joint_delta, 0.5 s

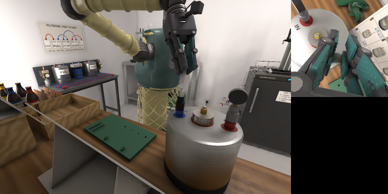R joints 135 51 54 107 87 66 60, 814 -297 1159, 54 -6 -84, -11 -99 0, 15. Torso joints 607. Camera 1137 -520 1219, -88 28 -38, 31 95 -1

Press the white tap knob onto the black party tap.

R497505498506493491502493
